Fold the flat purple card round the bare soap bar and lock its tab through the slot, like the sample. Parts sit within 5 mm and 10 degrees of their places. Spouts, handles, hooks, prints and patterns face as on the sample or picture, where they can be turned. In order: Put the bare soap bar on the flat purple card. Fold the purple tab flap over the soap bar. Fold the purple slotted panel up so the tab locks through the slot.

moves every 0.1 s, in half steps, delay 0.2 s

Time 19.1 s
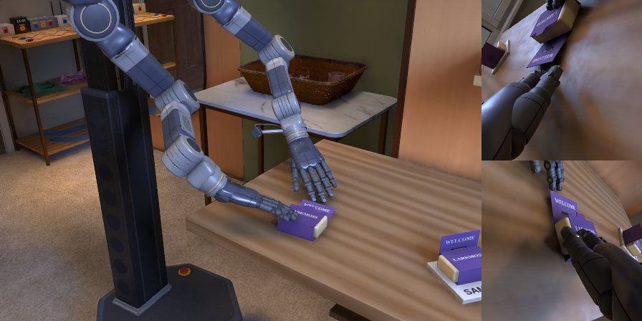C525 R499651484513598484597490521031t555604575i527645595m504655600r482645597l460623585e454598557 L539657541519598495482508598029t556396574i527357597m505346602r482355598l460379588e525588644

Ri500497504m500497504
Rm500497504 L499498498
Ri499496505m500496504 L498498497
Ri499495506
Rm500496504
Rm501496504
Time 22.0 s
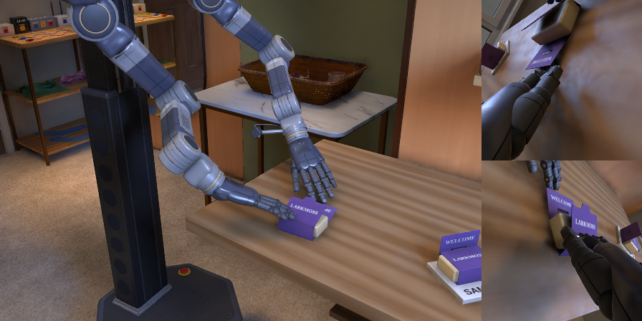C525 R497649482513598484597491521028t555604575i525640601m505653601r482645597l460623585e455597556 L539657540519598495482508598029t556396574i527357597m505346602r482355598l460379588e525588644

R508500514i502501498m500501499
R500500503i502501499e508496501
R491500491500500500500e509498491
R490500490i501501499
R494500495
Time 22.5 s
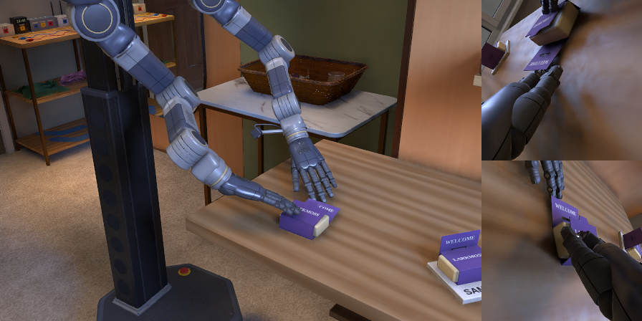C525 R500649487512598484597491521029t555604575i527642598m504653602r482645597l460623585e455596560 L539657540519598495482508598029t556396574i527357597m505346602r482355598l460379588e525588644

hold
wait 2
Ri499499501
hold
R498500497
Ri500499501
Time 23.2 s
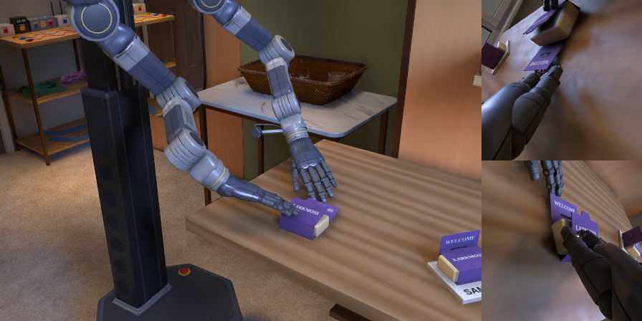C525 R500649486512598484597491521029t555604575i527643597m504653602r482645597l460623585e455596559 L539657540519598495482508598029t556396574i527357597m505346602r482355598l460379588e525588644

hold
hold
R498504501 L501484504
R498506501i500500501 L506470505500502500500
R498506501 L510470486500508500500
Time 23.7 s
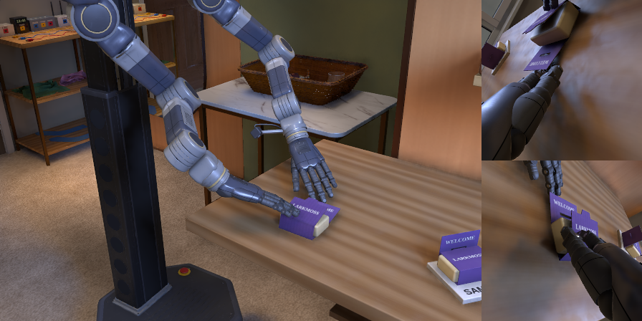C525 R500649485512598484597491521029t555604575i527642597m504653602r482645597l460623585e455596558 L539657540519598495482508598029t556396574i527357597m505346602r482355598l460379588e525588644

R498506501i500500501 L508474460500514500500
R500508500 L504482446500512500500
R500508500i500501499 L495490445
R498504501 L488498452500502500500
Ri500499501 L487500460
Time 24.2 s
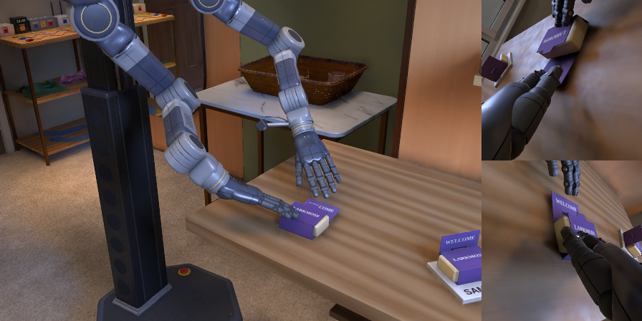C525 R500650485513598484597491521030t555604575i526644597m504654601r482645597l460623585e455597558 L541650534519598494489508599029t556396574i527357597m505346602r482355598l460379588e533580638

R495500496i501499501m500499502 L489500474
R491500491 L489500484
R489502491i501500500 L490498490
R490502492i500499501m500496504 L490498492e503498490
R494500495m500495505 L494500495
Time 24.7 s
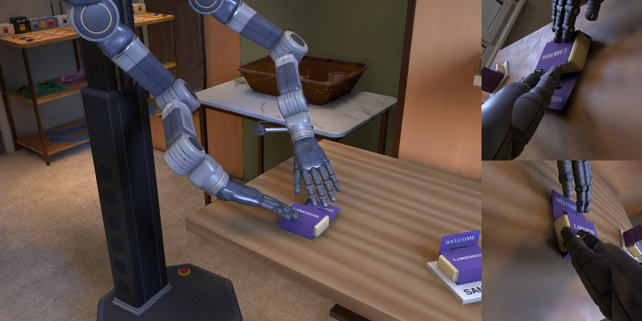C525 R499651485513598484597490521031t555604575i527645595m504655601r482645597l460623585e455597558 L539650525519598494490508599029t556396574i527357597m505346602r482355598l460379588e533582629

Rm500496503 L496500498
Ri500498503m500497502
Ri500497503
R496502501m501499501 L501498504
R496504501m501500501 L510498528
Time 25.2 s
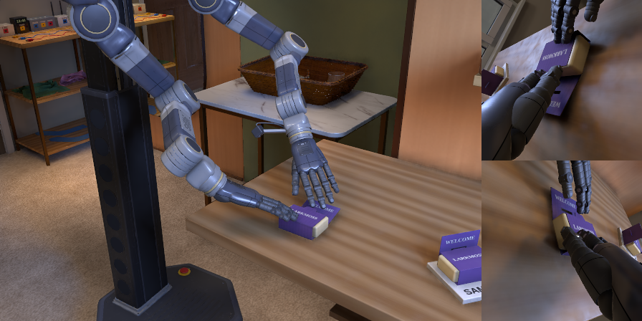C525 R499650483513598484597490521031t555604575i527645596m504654601r482645597l460623585e455598557 L538650523519598494490508599029t556396574i527357597m505346602r482355598l460379588e534582628

L520498552
R497504500i501497503m501499502 L527498569
Rm501497504 L526502572500502500500
Ri501497504 L518518551
Ri501496504m501496504 L508532526
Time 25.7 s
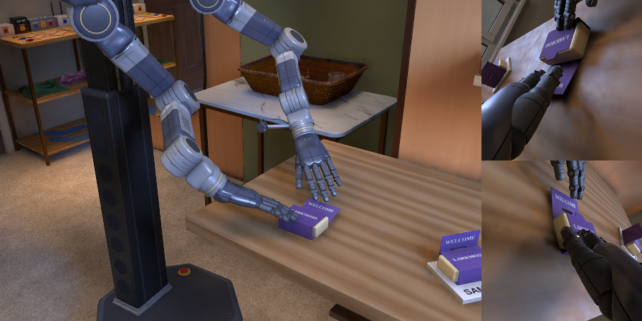C525 R498651483513598484597490521031t555604575i526644595m504655600r482645597l460623585e455598557 L541650530519598493490509599029t556396574i527357597m505346602r482355598l460379588e534580637

Rm501496504 L498536504
Ri500496504 L491528491e492516486
Ri500496505m500497504 L485514482e495516482
Rm500496504 L479502478e495516482
Rm500496504 L482486481e498508487
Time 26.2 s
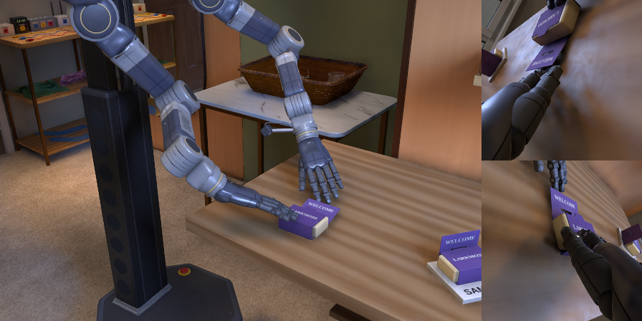C525 R499651483514598484597490521030t555604575i527643596m505654601r482645597l460623585e455598557 L544657539519598493491509599029t556396574i527357597m505346602r482355598l460379588e532581641

Ri500497504 L487474485e503498493
Rm501496505 L486466483e506494491
L481464479e506496488
Ri501497503 L476466473e503502480
Rm501497504 L473472468e502506474
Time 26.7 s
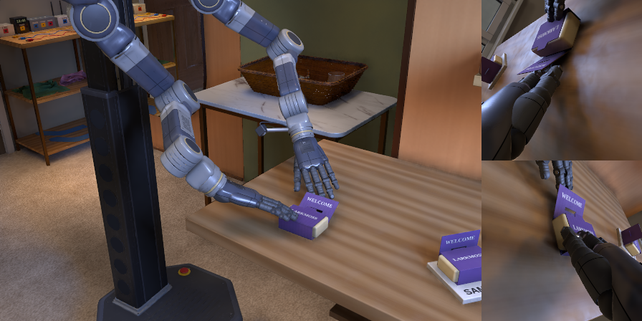C525 R499650483514598484597489521030t555604575i527644597m504653602r482645597l460623585e455598557 L540653534519598493491508599029t556396574i526357597m505346602r482355598l460379588e532582638

L471478466i501499499e501506470
L475486471e500508473
Rm501496505 L479490478e498506477
L486494483e498504484
Rm501494506 L490498490e500502490
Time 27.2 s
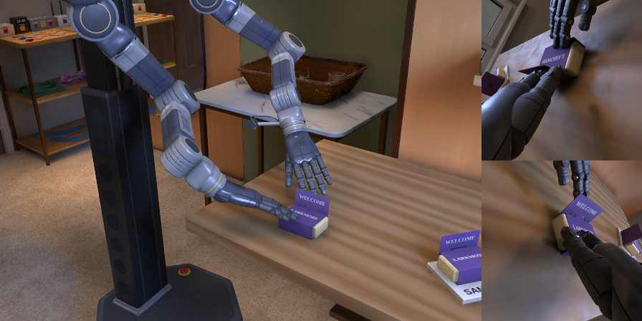C525 R499651483514598484597489521030t555604575i527644597m505654602r482645597l460623585e455598557 L533647526519598494491508599029t556396574i527357597m505346602r482355598l460379588e532584632

Ri500497503m501493507
Rm501494506 Li503498497
R496506501m501497503 Li503497497
Rm501498501 L498498501
R496504501 L506492513i504497497
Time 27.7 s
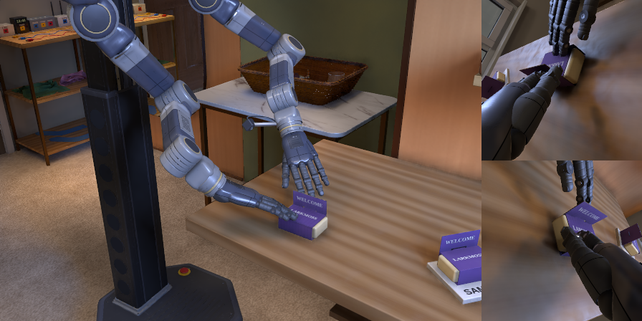C525 R499650483515598484597489521029t555604575i526643597m504652603r482645597l460623585e455598557 L532646524519598493490509599029t556396574i525358598m505346602r482355598l460379588e532584630

R496500501 L514484527i503500499
R498484501 L514470537
R497468500 L504454541i499500500
R489460498i501500500m500500501e512490499 L497438544i498500500
R475456493i500502498m500502499 L495434545i499500500
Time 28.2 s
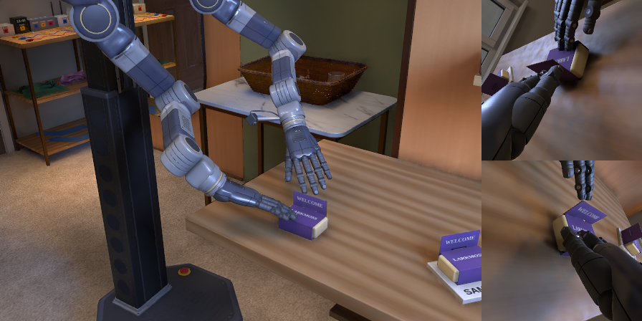C525 R498649483513598484597490521028t555604575i527642599m505651603r482645597l460623585e455598557 L534642529519598493491509599029t556396574i528358599m505346602r482355598l460379588e533582635

R456450482m500502498 L494440541i499500500e511462536
R438448475i499502498 L495452531i500500499e510468528
R437450473 L494474516e506482513
R448458478 L498492504i500501500
R469476487 Li500496494
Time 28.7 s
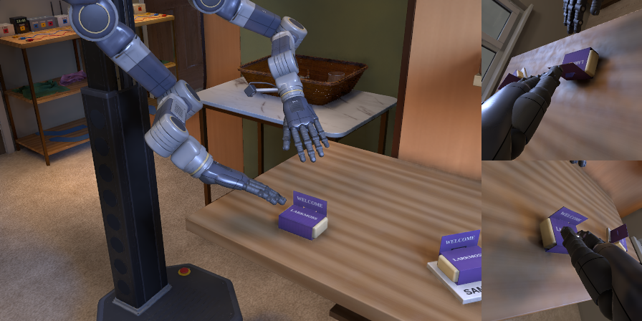C525 R492638481512598484597491521029t555604575i527643598m505653603r482645597l460623585e456597554 L534628539519598493491509599028t556396574i526359601m505346602r482355598l460379588e535573646

hold
L498498501
R498500501
hold
R497500500 Li500501500
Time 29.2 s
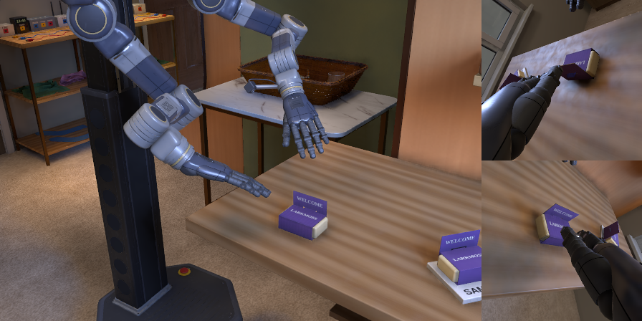C525 R483631477512598484597491521030t555604575i526643597m505653602r482645597l460623585e457598549 L533626540519598493491508599028t556396574i526360601m505346602r482355598l460379588e535572647

Li501497496
hold
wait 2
Li500501500
Li500497496
hold
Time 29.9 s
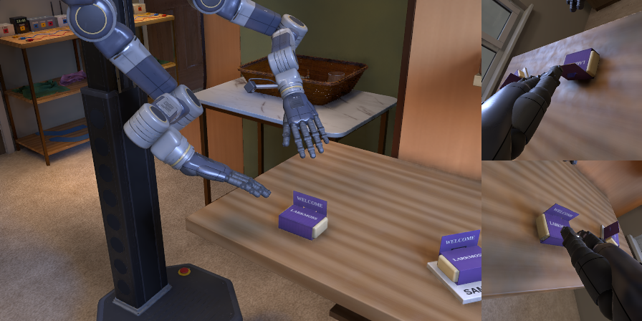C525 R483631477512598484597491521030t555604575i526643597m505653602r482645597l460623585e457598549 L533626540519598493491508599028t556396574i527359601m505346602r482355598l460379588e535572647

hold
hold
Li500501500
Li500497496
hold
hold
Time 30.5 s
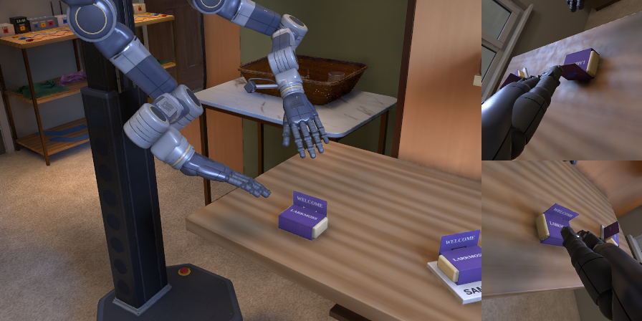C525 R483631477512598484597491521030t555604575i526643597m505653602r482645597l460623585e457598549 L533626540519598493491508599028t556396574i526359601m505346602r482355598l460379588e535572647

hold
hold
Li500501500
Li501497496
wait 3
Li500501500
Li500497497
hold
hold
Li500500499
Li500500499
Li500500499
Li500497496
done
